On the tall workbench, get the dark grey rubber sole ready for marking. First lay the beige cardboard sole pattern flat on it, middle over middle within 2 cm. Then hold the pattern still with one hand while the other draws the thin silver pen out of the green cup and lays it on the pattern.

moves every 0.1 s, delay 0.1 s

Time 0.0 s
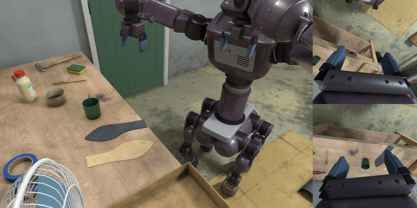C538 R481598479500600501576500435094e473567563 L580587440501600500576500435094e624559368

hold
R499505499 L498505498501500499500
R498515498501500499500e496512497 L494518493503500498500e492522491
R498524497e492522495 L490534488505500496500e485541483
R497527497e492527496 L487544484507500494500e481552479
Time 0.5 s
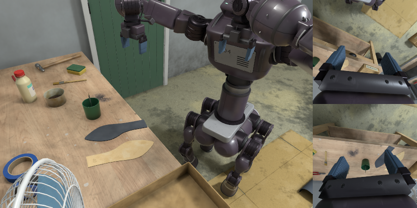C538 R481601479501600501576500435094e472568563 L579592439502600503576500435094e623562367

R499517499e495522500 L488537486506500495500e482545482
R504502505498500501500e499512504 L495521494503500497500e489528488
R505495505e502502504
hold
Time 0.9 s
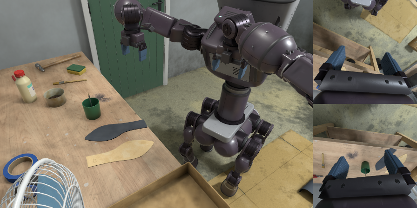C538 R481607478500600500576500435094e470577562 L575605434509599510576500435094e616580360

R500501500
hold
hold
R499503495500501500476
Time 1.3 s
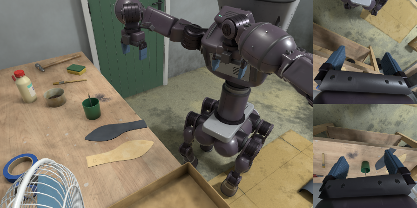C538 R481607479501600501576500435094e470576563 L575605434509599510576499435094e616580360

R498506488500502501500
R495512475500504500500
R492517464500505500500
R490521455500507500500
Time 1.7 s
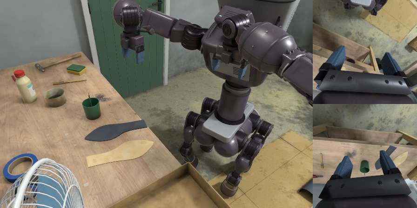C538 R480610472501600501574500432070e468578557 L575605434509599510576499435094e616580360

R490523450500508500500
R489525446500509500500
R489526446500508501500e490518447
R489525446500508501500e494516448
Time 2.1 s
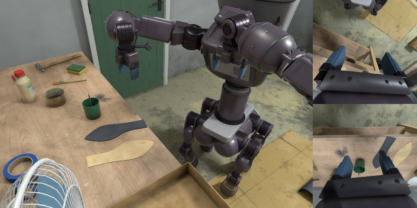C538 R475619452501600501566500425070e461586538 L575605434509599510576499435094e616580360

R489524446499508501500e497516450
R488525446499509501500e500517450
R488525446499509501500e503516450
R488524446500508500500e507515450
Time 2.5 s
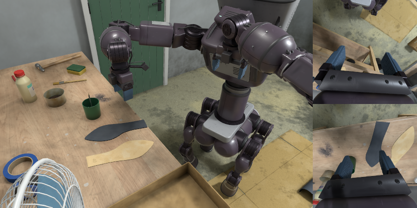C538 R470630430500600501556501417070e459593517 L575605434509599510576499435094e616580360

R489524446500508500500
R489524446499508501500
R488526446499508501500
R488525446499508501500
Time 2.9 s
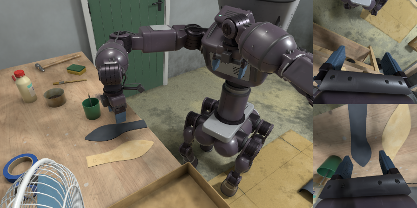C538 R466639408501600501547501412070e463599496 L575605434509599510576499435094e616580360

R488524447499509501500
R489521450499508501500
R490520454500507501500
R491517461500506501500
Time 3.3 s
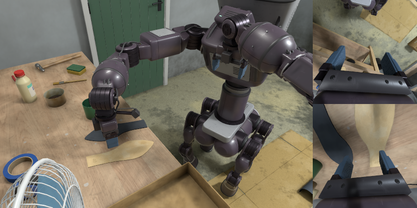C538 R461649387501600501536501407070e473604474 L575605434509599510576499435094e616580360

R493513470499505501500
R495507483
R497503492 L500500501
hold
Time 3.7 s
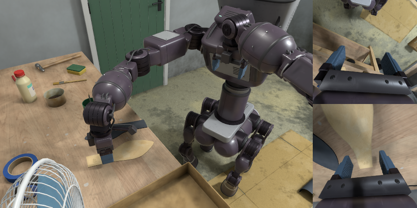C538 R459654377500600501531501405070e485606459 L575605434509599510576499435094e616580360

hold
R499500500
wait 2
R500502501
R501505503
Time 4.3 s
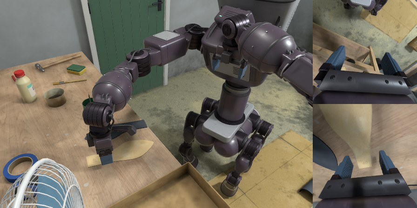C538 R459654376500600500531500405070e486606458 L575605434509599510576499435094e616580360

R501510505500501500500
R501513505
R501515504
R501515502
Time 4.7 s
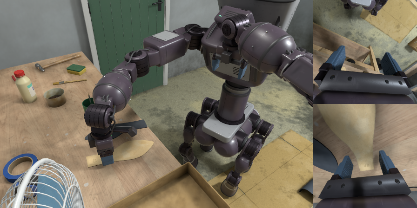C538 R459657378500600500530500405070e484608460 L575605434509599510576499435094e616580360

R501512501
R501508500
hold
R500506500
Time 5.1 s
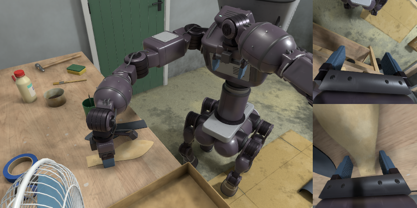C538 R459661378500600500530500405070e483610461 L575605434509599510576499435094e616580360

hold
hold
R500503500500500500482
R500501500
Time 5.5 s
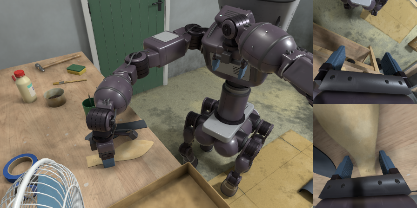C538 R459661378500600500530500405070e484610461 L575605434509599510576499435094e616580360

hold
hold
hold
hold
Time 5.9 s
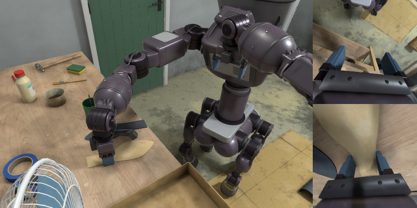C538 R459661378500600500530500405055e483610461 L575605434509599510576499435094e616580360

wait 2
R500499500
R500496501500500500500
R501490502500502500500
R502485503500506500500
R503485507500513500500
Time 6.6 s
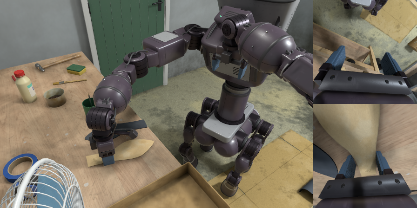C538 R459660379500600500529500404055e483610462 L575605434509599510576499435094e616580360

R504488510500520500500
R504494513500528500500
R505498515500534500500
R506501516500537500500
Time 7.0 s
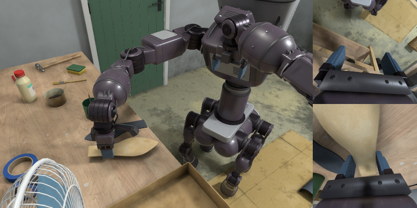C538 R461655382500600500503500400055e478607467 L575605434509599510576499435094e616580360

R506501517499537499500
R506501516499537499500
R505500516500537500500
R506501516500537500500
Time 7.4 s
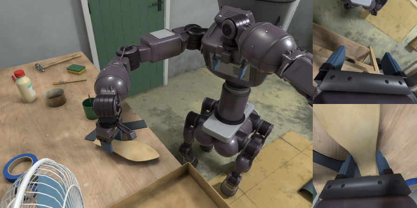C538 R463655389500600500453500412055e473608475 L575605434509599510576499435094e616580360

R506501516500537499500
R506501516499537499500
R506500516500537500500
R506501516500538500500
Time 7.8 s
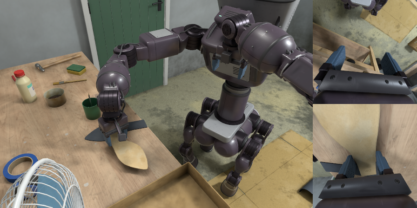C538 R466655396500600500415500447055e469609482 L575605434509599510576499435094e616580360

R506501516500538499500
R506501516500537499500
R506501516500537500500
R506500516500537500500
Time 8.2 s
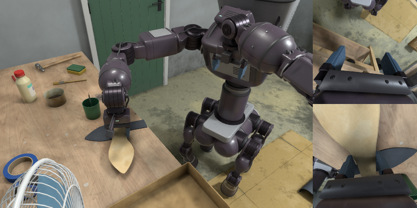C538 R468655402500600500400500496055e466610488 L575605434509599510576499435094e616580360

R506500517500537500500
R506501517500537500500
R506501516500537500500
R506501516499537499500e495497515
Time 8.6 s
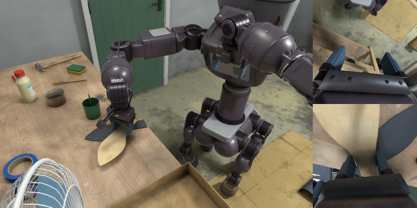C538 R471655409500600500412500547055e463610495 L575605434509599510576499435094e616580360

R506501516499537499500
R505501515500536500500
R505503514501533500500
R504505511500526500500
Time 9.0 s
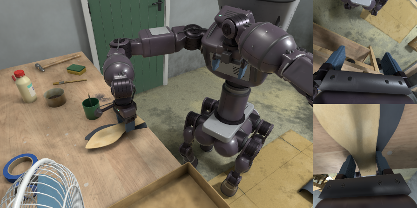C538 R473655416500600500446500584055e462609501 L575605434509599510576499435094e616580360

R503508508500519500500
R501510505500510500500
R501511502500504500500
R500509500
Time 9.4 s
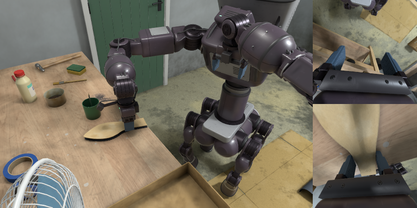C538 R474658419500600500472500596055e461611504 L575605434509599510576499435094e616580360

R500505499
hold
R500502500
hold
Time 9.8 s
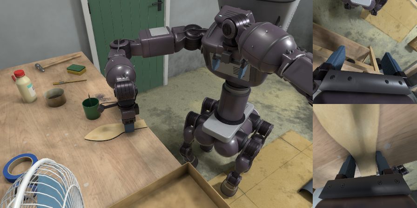C538 R474660419500600500473500596055e461612504 L575605434509599510576499435094e616580360

hold
R500501500
R500499500500500500511
hold
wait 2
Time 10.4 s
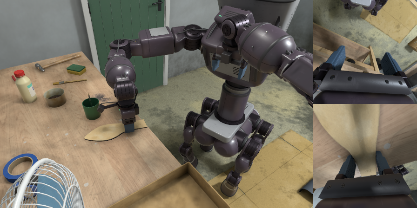C538 R474660419500600500473500596060e461612504 L575605434509599510576499435094e616580360

R500499500 L499500500501500500460
R500497500 L495503499502498500460
R499493500 L488507498504496500460
R496485502499500503500 L477513497507491499460
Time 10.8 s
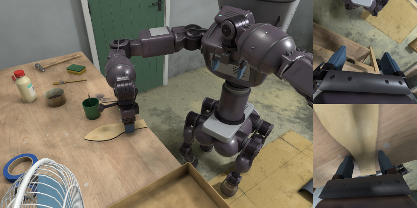C538 R474659419500600500473500596066e461612504 L574606434509599512577500437083e616581360

R491478505498501507460 L466519496511487499460
R482473510497502514460 L457524495514483499460
R472471515496502522460 L451527494516482499465e492532498
R463470521494503529500 L448528494517481499500e491532500
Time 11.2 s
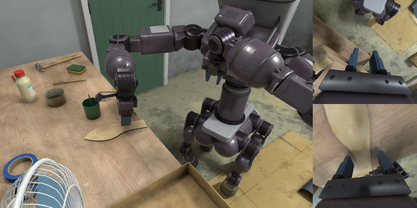C538 R469650422486599497475499597066e460607507 L559614432507596529588508453025e614590359

R458469524492504534460 L446529494517480499500e490533501
R457468526492504536470 L446529494517480499500
R457468525492504535500 L446528493517480500500
R460470523493503532500 L446528493517480500500
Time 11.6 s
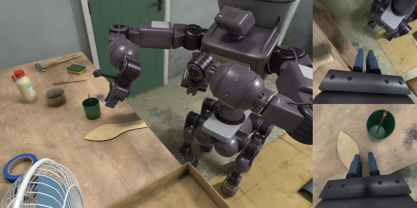C538 R453638432442581489480499598019e458598519 L538625429497586551597514481012e609603359

R466474521494503529500 L446527493517479499500
R477481515496502521500 L446527493518479499500
R485488509498502513500e501494509 L445527492518480499500
R493494504499501507500 L445527491517480500500
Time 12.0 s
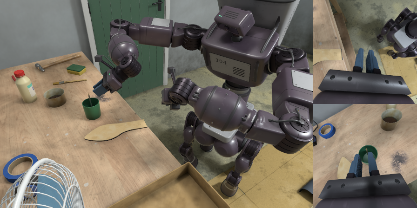C538 R441628439418555486484500599019e459595528 L516636426482571568598513513012e603617363

L445526492517480500500
R500501501 L447526492516480499500
L450526492515481499500
L459524494512485500500
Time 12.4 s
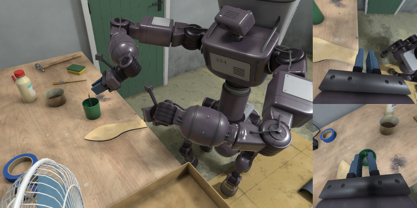C538 R439627440415551487484500599019e459594529 L494647422463555575591505541012e596630370

L470521498509489500500
L481517500506493500500
L490514502
L496510502
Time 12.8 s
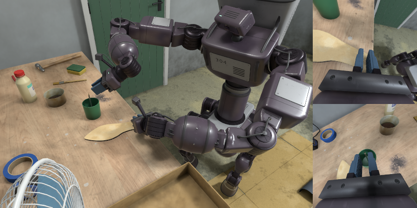C538 R439627440415551487484500599019e459594529 L483655421453547575585499553012e590638377

L499510502
hold
L500510500
hold
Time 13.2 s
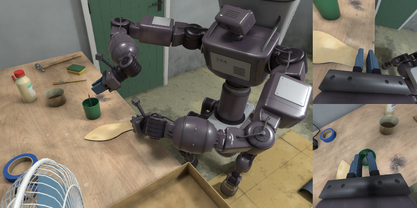C538 R440627440415551487484500599019e459594529 L483655422452545575584500554012e590639379

R499499499
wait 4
R498499499
R497499499
hold
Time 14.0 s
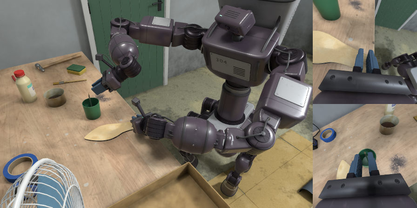C538 R440627440415551487484500599019e459594529 L483655422452545575584500554012e590640379

hold
hold
R498502499
R496506499 L500509500
R493512498 L500508500
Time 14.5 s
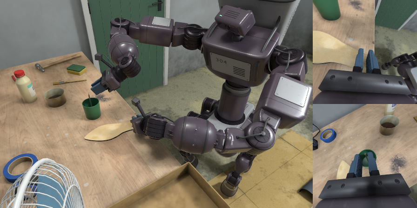C538 R439628440415551487484500599019e459594529 L483655422452545575584500554012e590640379

R491516497 L500507500
R490519497
R490518498 L500506500
R491516499
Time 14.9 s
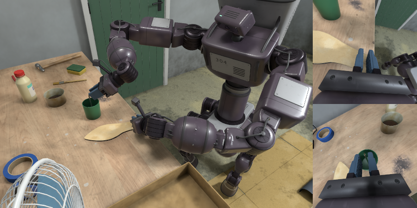C538 R436634439415551487484500599019e459597529 L483655422452546575584500554012e590639378

R493511498499499500500
R495508498
R497505499
hold
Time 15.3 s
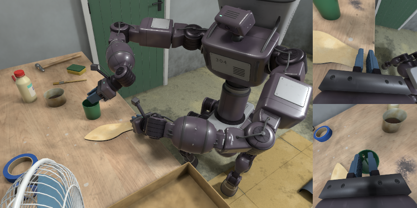C538 R433638439415551486484501599019e458599529 L483655422452546575584500554012e590639378

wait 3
R500502500
R500503500
R500503500
hold
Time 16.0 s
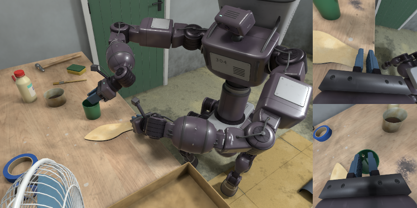C538 R433639439415551486484501599019e458599529 L483655422452546575584500554012e590639378

R500502499
hold
R499501499501500500481
R499501500
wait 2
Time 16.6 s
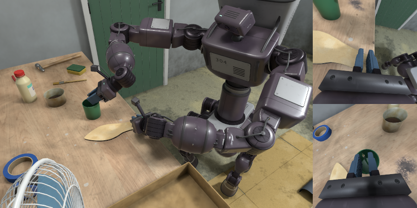C538 R433639439415551486484500599019e458599528 L483655422452546575584500554012e590639379

hold
hold
hold
hold
R500497499
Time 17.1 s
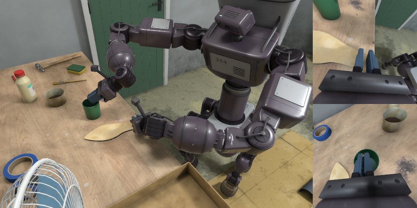C538 R433639439415551486484500599003e458599529 L483655422452546575584500554012e590639379

R500491499500500500506
R499481499
R499474500e501486502
R499466500500500499500
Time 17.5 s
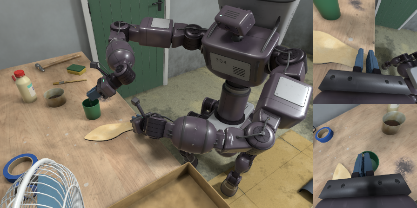C538 R433634439415551486483500599004e458598529 L482655422452546575584500554012e590639379

R500463499
R501467496500500495500
R502477494501501491500
R504489489503501484500
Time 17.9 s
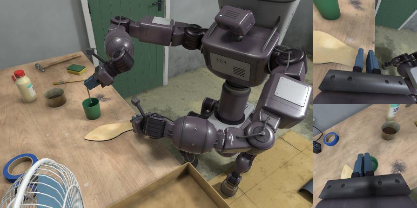C538 R434620438418555486483501599004e459592530 L483655422452546575584500554012e590639378

R506500485504500479500
R508509482504500474500
R509512482504500472500
R511513481505500471500e501502475
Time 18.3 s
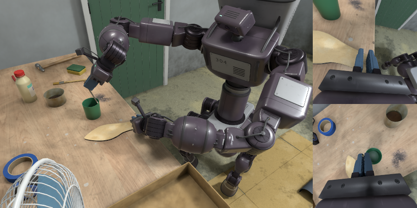C538 R437620432438578490484501599004e459591523 L483655422452546575584500554012e590639378

R512513481505500471500
R512513481505500471500
R511513481505500470500
R511512481505501470500
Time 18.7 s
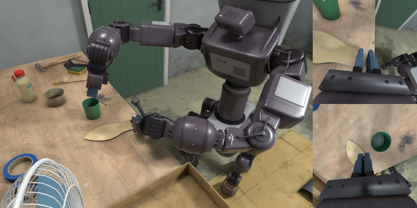C538 R442625425475597496484500599004e460593513 L483655422452546575584500554012e590639378

R512511481505501471500
R512511482504500472500
R512511482504500472500
R511513483504500473500
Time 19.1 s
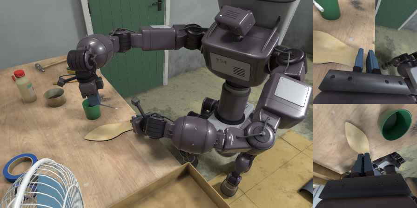C538 R446629417516599502485500599004e462597499 L483655422452546575584500554012e590639378

R510516484504500476500e512509466
R506523489504500483500e510508475
R503529493502500489500e507511484
R502538497501500495500
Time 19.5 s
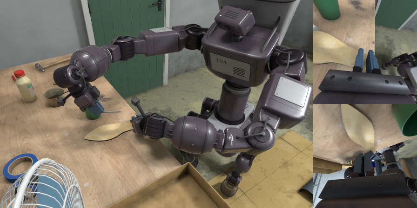C538 R450634412543590507485500599004e467602486 L482655422452546575584500554012e589639378

R500542499
R500541500
R499535500
R499527500
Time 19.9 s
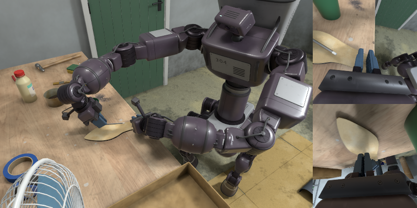C538 R450651411547588508485499599004e468609484 L483655422452546575584500554012e590639378

R499519500
R500511499
R500506500
R500504500500500499500
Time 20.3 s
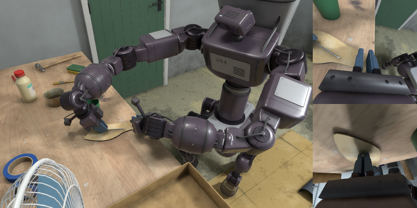C538 R450658411547588507485500599004e468613484 L483655422452546575584500554012e590639378

hold
hold
R500503500501500500490
R500502500501500500514
